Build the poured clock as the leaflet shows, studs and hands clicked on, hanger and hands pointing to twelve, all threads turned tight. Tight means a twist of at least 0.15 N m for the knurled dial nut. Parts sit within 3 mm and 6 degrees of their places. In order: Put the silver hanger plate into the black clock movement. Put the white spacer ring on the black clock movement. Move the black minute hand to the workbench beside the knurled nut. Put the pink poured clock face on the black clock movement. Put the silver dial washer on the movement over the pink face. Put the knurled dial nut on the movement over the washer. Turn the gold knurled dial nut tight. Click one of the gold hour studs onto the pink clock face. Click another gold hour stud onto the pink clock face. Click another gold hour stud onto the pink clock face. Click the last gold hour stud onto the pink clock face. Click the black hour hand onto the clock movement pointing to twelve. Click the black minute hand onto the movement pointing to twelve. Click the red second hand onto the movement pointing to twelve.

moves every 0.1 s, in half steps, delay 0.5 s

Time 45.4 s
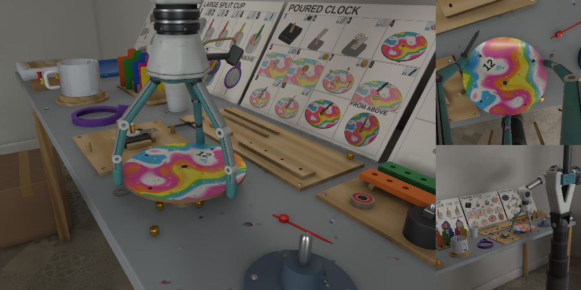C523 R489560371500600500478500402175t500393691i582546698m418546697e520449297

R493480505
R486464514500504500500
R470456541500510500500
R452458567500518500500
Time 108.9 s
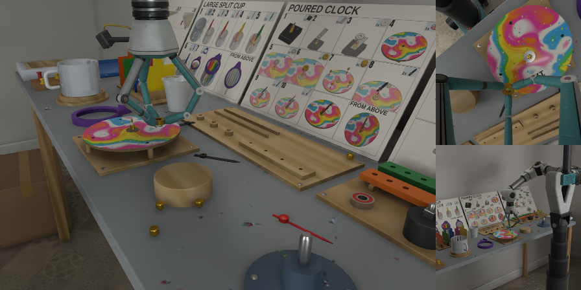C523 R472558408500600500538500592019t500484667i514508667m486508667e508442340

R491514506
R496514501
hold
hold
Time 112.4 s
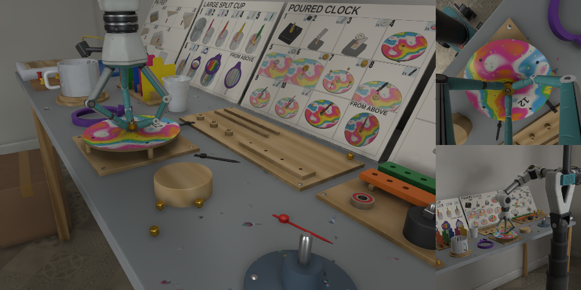C523 R460564417500600500580500560019t500484667i514508667m486508667e501446352

R498500500500652500500
R498500500500652500500e495486505
R496500501500652500500
R496500501500652500500
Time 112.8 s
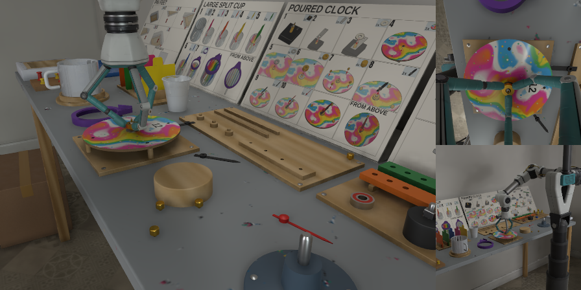C523 R460564417500600500599500485019t500484667i513508667m486508667e500445353

R496500501500652500500
R496500501500652498500e490482512
R496500501500652498500
R496500501500652498500
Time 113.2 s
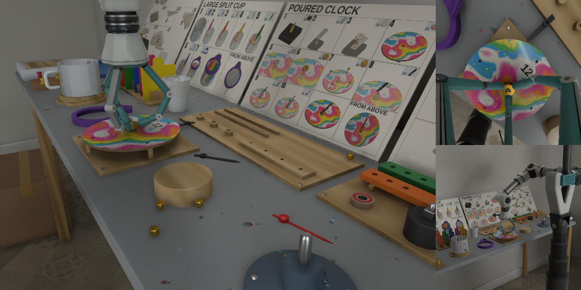C523 R461564417500600500558500419019t500484667i513508667m486508667e499443354

R496500501500652500500e502504500
R496500501500652500500
R496500503500652500500
R496500503500652498500
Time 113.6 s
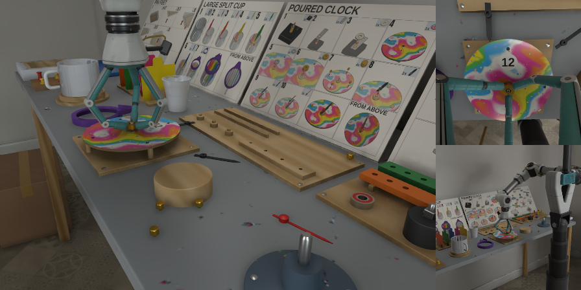C523 R461564417500600500482500402019t500485667i514508667m486509667e498440356

R496500503500652498500e502506500
R496500503500652498500
R496500503500652500500
R498500502500652500500
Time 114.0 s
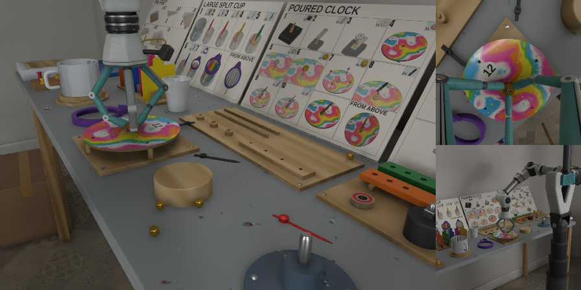C523 R460564417500600500417500444019t500485667i514508667m486509667e498439356

R498500502500644500500
R498500502500606500500
R498500502500564500500
hold
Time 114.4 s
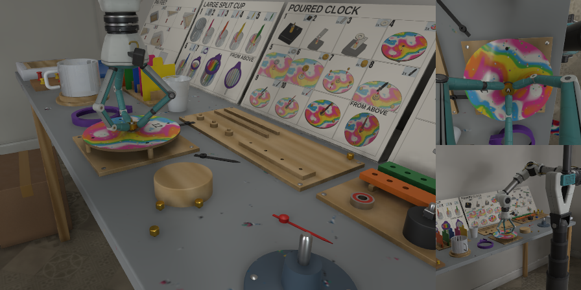C523 R460565417500600500402500521019t500484667i514508667m486509667e497439356

Rm509494495
hold
hold
hold
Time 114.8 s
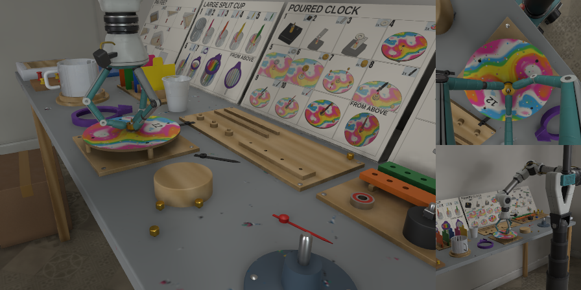C523 R460565417500600500431500572019t500484667i514508667m486509667e497438357

R498498500i491498496
hold
hold
R498498500500500500500m508494496
